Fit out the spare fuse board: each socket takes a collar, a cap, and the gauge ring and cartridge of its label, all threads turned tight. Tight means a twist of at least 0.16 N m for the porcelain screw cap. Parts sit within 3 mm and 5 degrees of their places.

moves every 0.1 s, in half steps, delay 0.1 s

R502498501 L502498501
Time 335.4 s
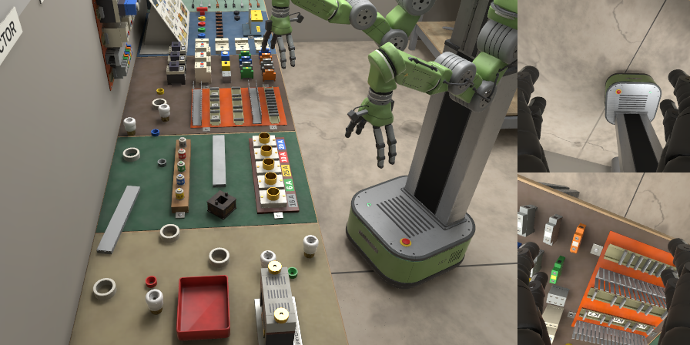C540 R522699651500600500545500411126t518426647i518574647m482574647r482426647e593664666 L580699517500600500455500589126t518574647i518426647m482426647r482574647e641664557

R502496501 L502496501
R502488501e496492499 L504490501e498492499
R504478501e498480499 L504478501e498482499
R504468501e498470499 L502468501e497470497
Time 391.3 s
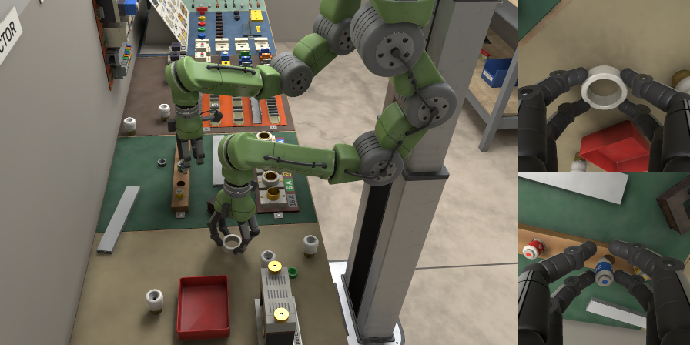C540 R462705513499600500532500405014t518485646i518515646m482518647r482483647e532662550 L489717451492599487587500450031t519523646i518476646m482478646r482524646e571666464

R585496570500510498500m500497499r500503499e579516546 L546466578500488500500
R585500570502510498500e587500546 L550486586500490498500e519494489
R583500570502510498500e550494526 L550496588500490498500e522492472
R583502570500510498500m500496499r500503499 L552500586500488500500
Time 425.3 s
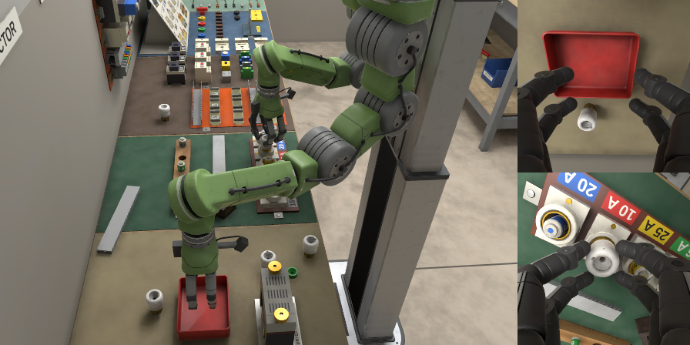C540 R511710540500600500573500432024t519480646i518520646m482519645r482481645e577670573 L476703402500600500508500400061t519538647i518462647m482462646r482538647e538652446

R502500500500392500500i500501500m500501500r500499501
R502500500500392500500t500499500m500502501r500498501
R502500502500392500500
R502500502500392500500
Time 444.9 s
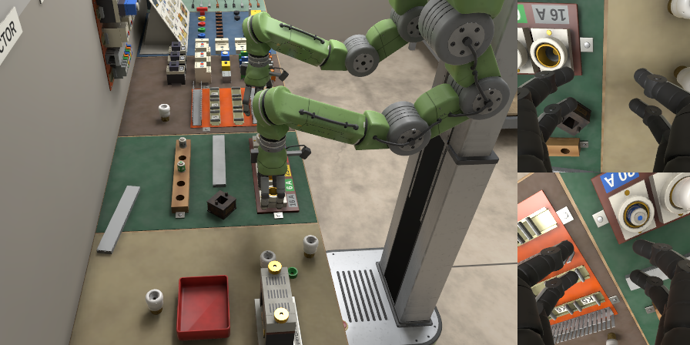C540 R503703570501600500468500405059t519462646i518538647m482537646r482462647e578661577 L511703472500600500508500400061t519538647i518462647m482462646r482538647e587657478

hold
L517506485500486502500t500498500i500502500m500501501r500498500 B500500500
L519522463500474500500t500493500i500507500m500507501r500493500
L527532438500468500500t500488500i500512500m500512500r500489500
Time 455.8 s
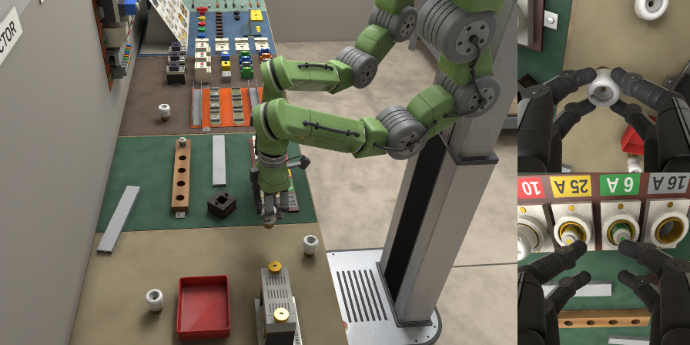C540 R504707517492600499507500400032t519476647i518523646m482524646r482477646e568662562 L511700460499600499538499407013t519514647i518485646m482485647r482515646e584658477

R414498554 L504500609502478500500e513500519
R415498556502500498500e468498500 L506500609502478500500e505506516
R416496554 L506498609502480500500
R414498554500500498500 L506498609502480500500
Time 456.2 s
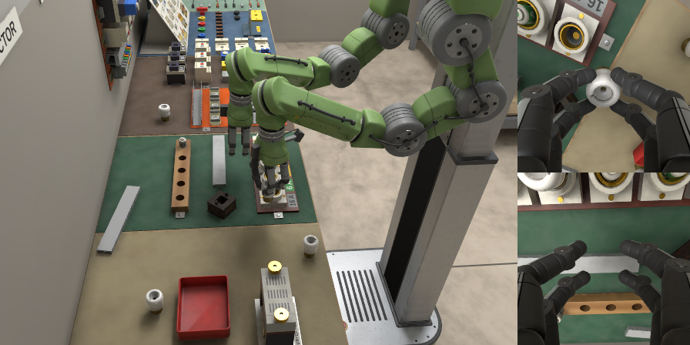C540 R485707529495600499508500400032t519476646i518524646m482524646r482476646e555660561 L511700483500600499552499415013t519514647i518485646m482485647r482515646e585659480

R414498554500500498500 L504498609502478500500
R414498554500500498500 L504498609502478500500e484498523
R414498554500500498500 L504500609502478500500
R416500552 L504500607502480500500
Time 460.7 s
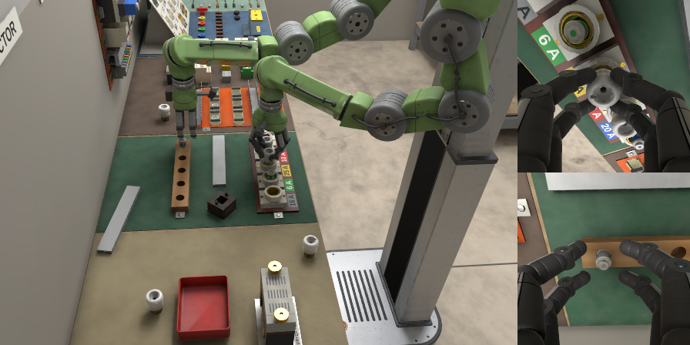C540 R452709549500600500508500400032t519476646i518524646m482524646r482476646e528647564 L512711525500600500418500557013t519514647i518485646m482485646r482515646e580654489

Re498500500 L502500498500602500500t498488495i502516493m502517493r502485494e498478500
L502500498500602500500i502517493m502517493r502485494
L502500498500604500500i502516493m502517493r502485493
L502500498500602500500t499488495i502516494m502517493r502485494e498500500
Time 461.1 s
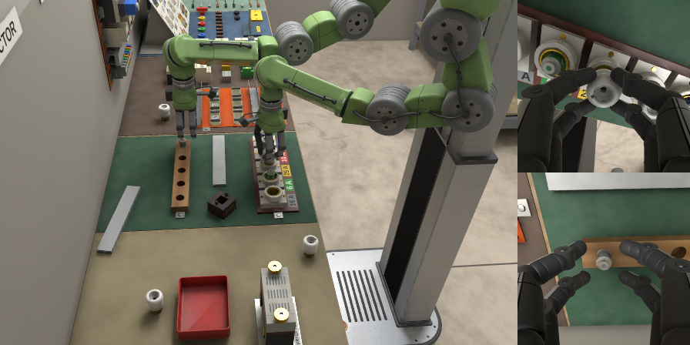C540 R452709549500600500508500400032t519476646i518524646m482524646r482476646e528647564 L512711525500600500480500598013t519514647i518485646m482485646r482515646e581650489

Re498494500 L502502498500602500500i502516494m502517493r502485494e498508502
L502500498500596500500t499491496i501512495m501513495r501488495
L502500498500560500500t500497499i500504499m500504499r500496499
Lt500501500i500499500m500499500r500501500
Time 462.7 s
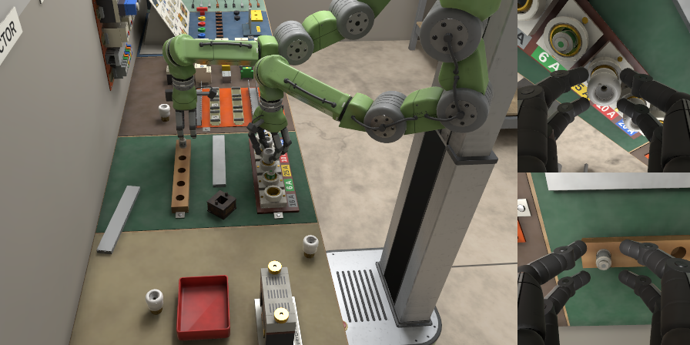C540 R452710548500600500508500400032t519476646i518524646m482524646r482476646e528647564 L512710525500600501413500549030t518523647i518477647m482477647r482523647e580658489

L502498498500438500500
hold
L502498500500496500500
hold
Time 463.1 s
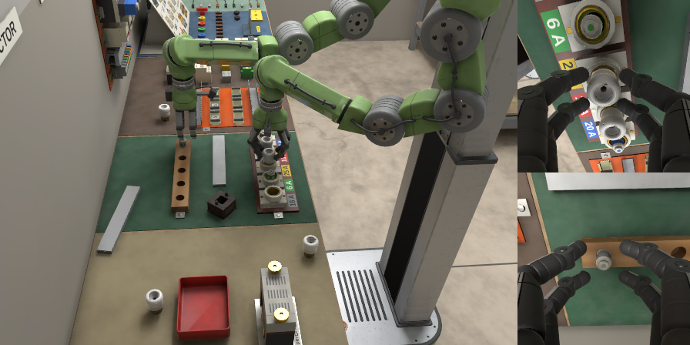C540 R452710548500600500508500400032t519476646i518524646m482524646r482476646e528647564 L512710524500600501401500514030t518523647i518477647m482477647r482523647e580659489

hold
L502500500
hold
L502500500500478500500
L502498500500436500500
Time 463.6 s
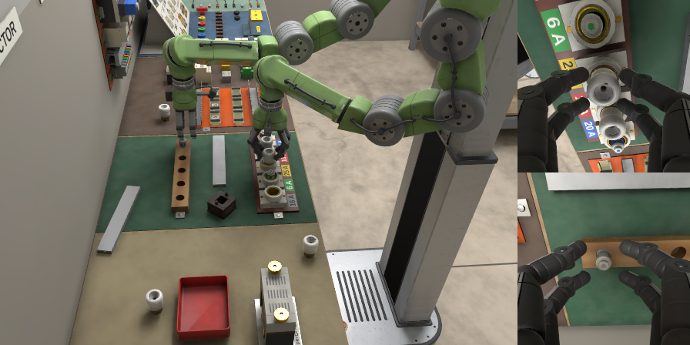C540 R452710548500600500508500400032t519476646i518524646m482524646r482476646e528647564 L512710525500600501400500507030t518523647i518477647m482477647r482523647e580659489

L502498498500406500500
L502500498500396500500
L502500500500394500500
L502498500500394500500
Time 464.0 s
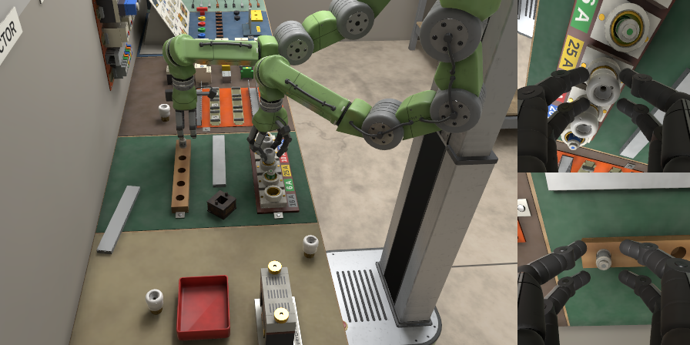C540 R452710548500600500508500400032t519476646i518524646m482524646r482476646e528647564 L512710524500600501421500438030t518523647i518477647m482477647r482523647e580662489

L502498500500394500500
L502498500500394500500
L504500500500396500500
L502500500500396500500
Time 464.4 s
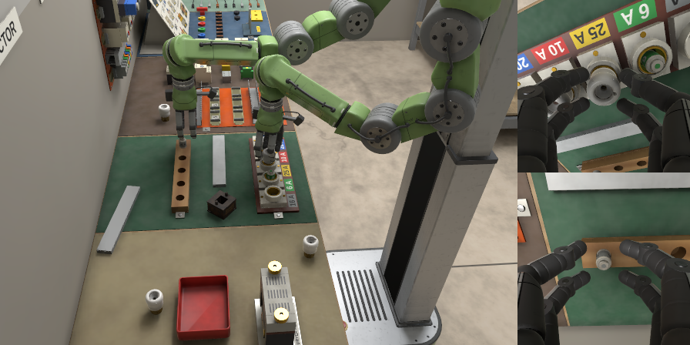C540 R452710548500600500508500400032t519476646i518524646m482524646r482476646e528647564 L512710524499600500488500401030t518523647i518477647m482477647r482523647e579666490

L502498500500394500500
L502498498500394500500
L502500498500394500500
L502502500500394500500
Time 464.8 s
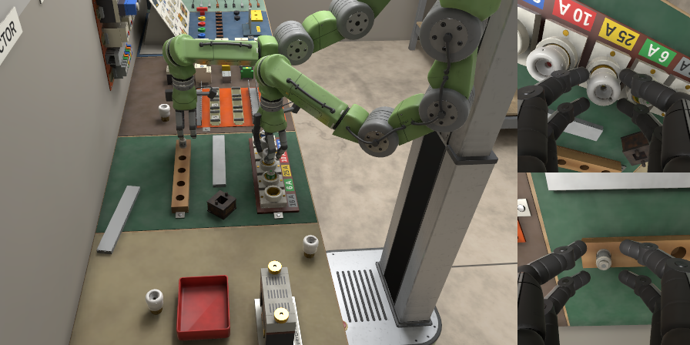C540 R452710548500600500508500400032t519476646i518524646m482524646r482476646e528647564 L512710524500600500562500421030t518523647i518477647m482477647r482523647e578669490

L502500500500394500500
L502500500502396500500
L502500498500396500500t500494500i500506500m500506500r500494500
L502500498500394500500t500488500i500512500m500512500r500489500
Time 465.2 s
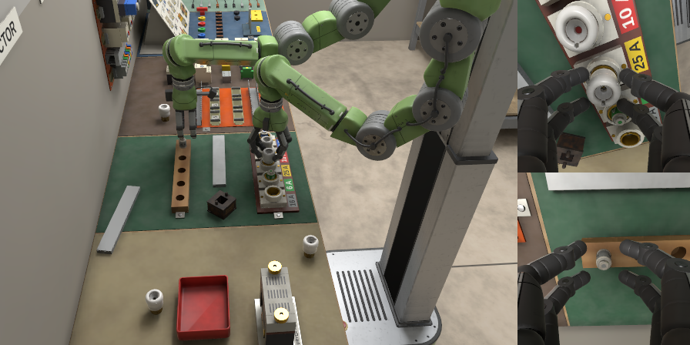C540 R452710548500600500508500400032t519476646i518524646m482524646r482476646e528647564 L512711524500600500599500488028t518522647i518478647m482478647r482522647e578671491

L502500500500418500500t500497499i500505499m500505499r500495499
L502502500500462500500t500494497i500510496m500510496r500490496
Lt500491495i500513494m500513494r500487494
Lt500493497i500509496m500510496r500491496
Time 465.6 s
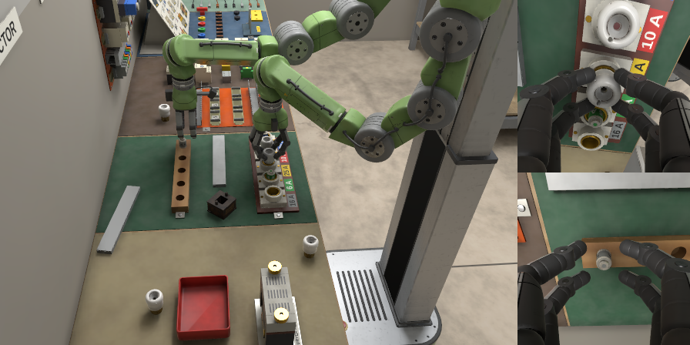C540 R452710548500600500508500400032t519476646i518524646m482524646r482476646e528647564 L512711525500600500597500524016t518516646i518484646m482484646r482516646e577672491

L502498498500526500500t500494498m500508497r500491497
L502498498500566500500
L502498500500596500500i500509497
L502500500500604502500i500510496m500509497r500490496
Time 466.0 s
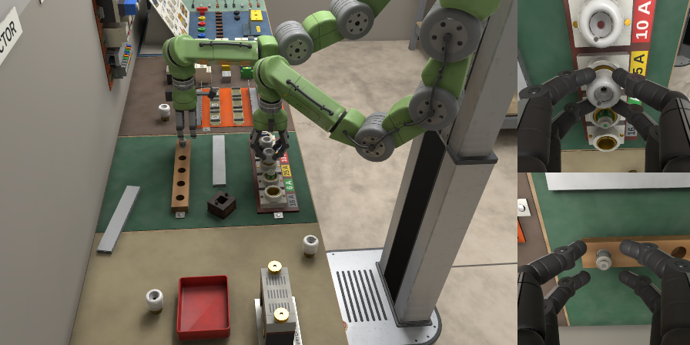C540 R452710549500600500508500400032t519476646i518524646m482524646r482476646e528647564 L512711525500600499598500483015t519515645i518484646m482485645r482516646e577671491

L502500498500606500500t500493498i500512496m500510496r500488496
L502498498500606500500t500492497i500513495m500512496r500486495
L502498500500606500500i500514495m500513495
L502498500500604500500i500515494
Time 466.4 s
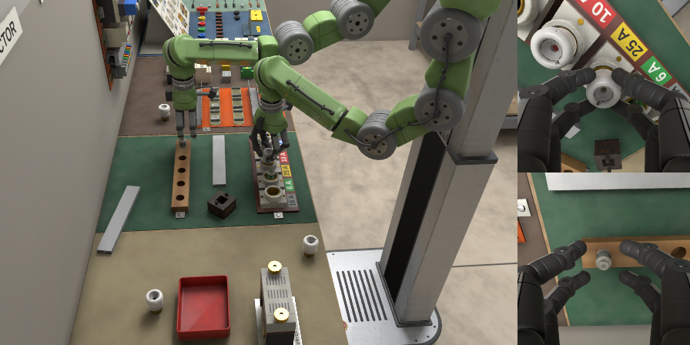C540 R452710549500600500508500400032t519476646i518524646m482524646r482476646e528647564 L512711525500600500557500418014t519515645i518484646m482485645r482516646e578669490

L502498498500604500500
L502500498500606500500t499492497
L502498498500606500500
L502498498500606500500
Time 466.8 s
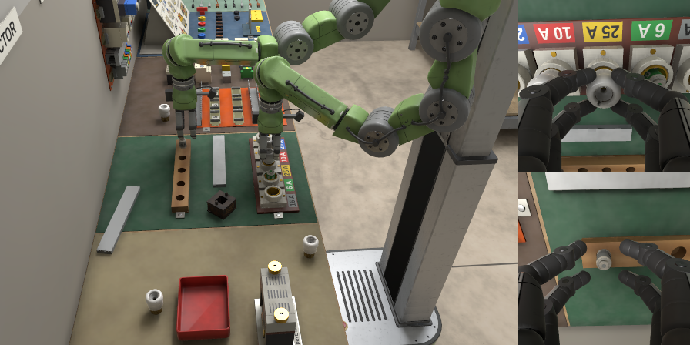C540 R452710549500600500508500400032t519476646i518524646m482524646r482476646e528647564 L512711525500600500483500401014t519514645i518484646m482485645r482515646e579667490

L502500500500606500500
L502500498500606500500
L502498498500606500500
L502498498500604500500
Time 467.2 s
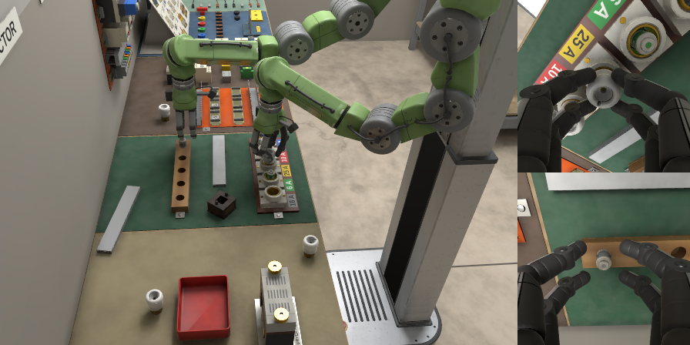C540 R452710548500600500508500400032t519476646i518524646m482524646r482476646e528647564 L512712525500600500418500442014t519514645i518484646m482485645r482515646e579665490

L502500498500604500500
L502498498500606500500
L502498498500606500500
L502500498502606500500
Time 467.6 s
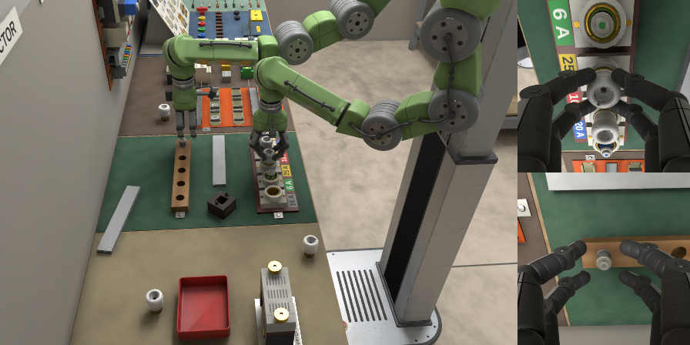C540 R452710549500600500508500400032t519476646i518524646m482524646r482476646e528647564 L512712525501600500401501517014t519514645i518485646m482485645r482515646e580662489

L502500498502606500500
L502498500500606502500
L502498500500606502500
L502498498500606500500
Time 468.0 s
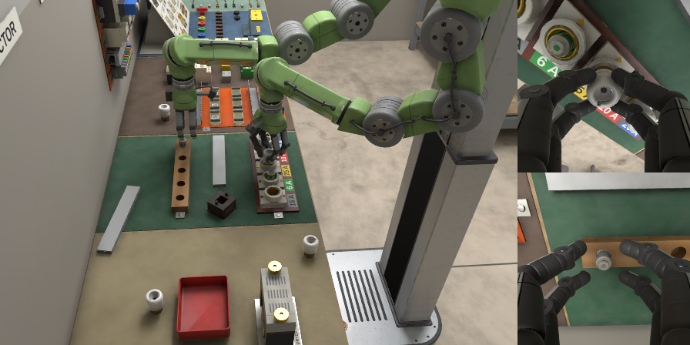C540 R452710548500600500508500400032t519476646i518524646m482524646r482476646e528647564 L512712525500600500442500582014t519514645i518485645m482485645r482515646e580659489

L502498498500604500500
L502498500500604500500
L502498500500582500500
L502498500500542500500
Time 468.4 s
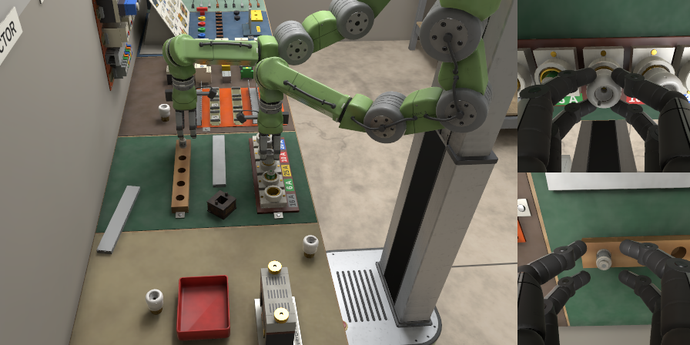C540 R452710548500600500508500400032t519476646i518524646m482524646r482476646e528647564 L512712525501600500510500600014t519515645i518485645m482485645r482515646e580656489

Lt499494498i501511496m501509497r501489496
Lt499496499i501509497m501507498r501491497
Li501509497m501507498r501491497
Li501509497m501507497r501491497
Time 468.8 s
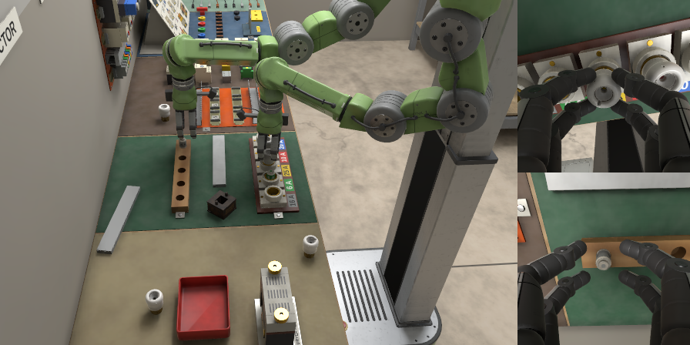C540 R452710548500600500508500400032t519476646i518524646m482524646r482476646e528647564 L512712525501600500515500599015t519515646i518484646m482485646r482516646e580656489

Lt499495498i501509497m501508497r501491497
L504498498
hold
Li501510496m501508497r501490496
Li501509496m501507497r501491496
Li501509496m501507497r501491496
L504498500500508500500t499494498i501511496m501509497r501489496
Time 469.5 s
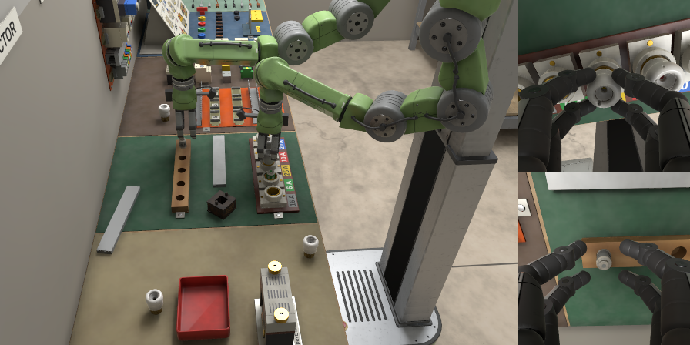C540 R452710549500600500508500400032t519476646i518524646m482524646r482476646e528647564 L512712524500600500515500599015t519515646i518484646m482485646r482516646e580656489

L504498500500544500500t499493497i501513495m501511496r501488495
L504498500500576500500t499494498i501510497m501509497r501490497
L504498500500556500500t500498499i500503499m500503499r500497499
Lt500501500i500499500m500499500r500501500
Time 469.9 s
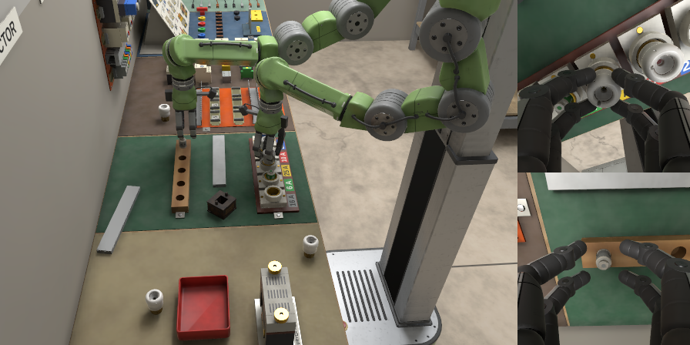C540 R452710548500600500508500400032t519476646i518524646m482524646r482476646e528647564 L512712525500600500550500587015t519515646i518484646m482485646r482516646e581655489

Lt500502500i500499500m500499500r500502500
L502498498500492500500t500503500i500499500m500498500r500502500
L502498498500456500500t500503500i500498500m500498500r500503500
L502496500500416500500t500504500i500496500m500496500r500504500
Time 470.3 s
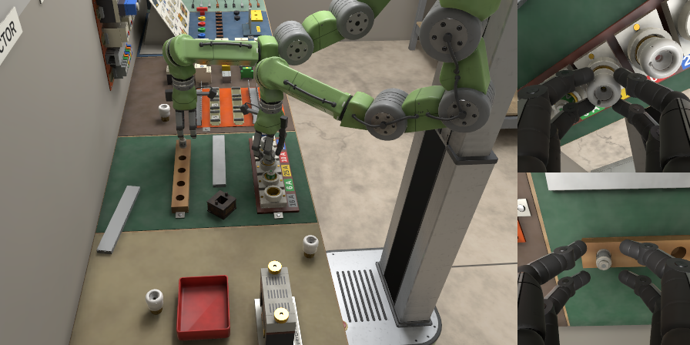C540 R452710548500600500508500400032t519476646i518524646m482524646r482476646e528647564 L512712524500600500539500592021t519518646i518482646m482482646r482518646e580655489

L502496500500398500500r500503500
L502498500500396500500
L502498500500394500500t499502500m500498500r500501500
L502496498500394502500m500498500r500501500
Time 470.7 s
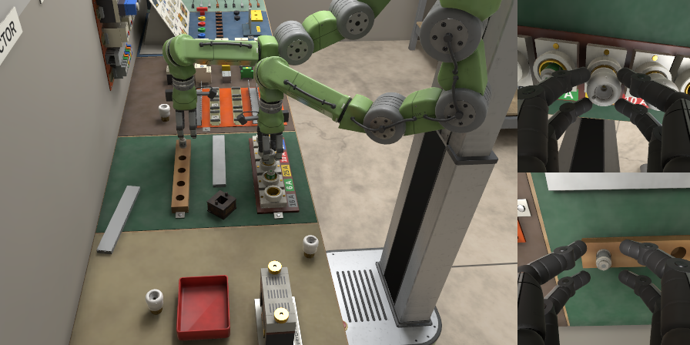C540 R452710548500600500508500400032t519476646i518524646m482524646r482476646e528647564 L512711525501600500464500593027t519521646i518478646m482479646r482521646e580658489

L502496498500394500500i500499500r500502500
L502496500500394500500t500501501
L502498500500394500500r500501501
L504500500500396500500
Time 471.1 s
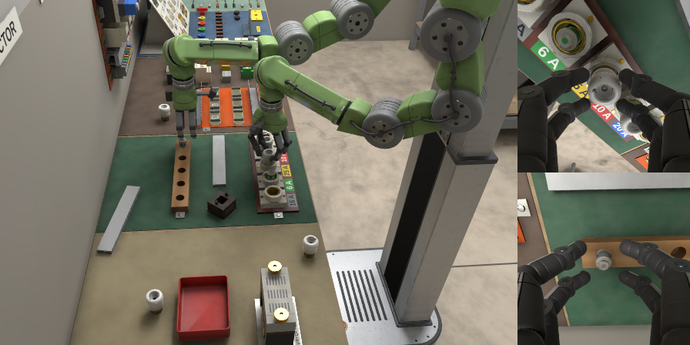C540 R452710548500600500508500400032t519476646i518524646m482524646r482476646e528647564 L512711524500600501408500540029t518523647i518477646m482478646r482523646e580662489

L502500500500396500500m500499500
L502500500500394500500
L502498500500394500500
L502498500500396500500
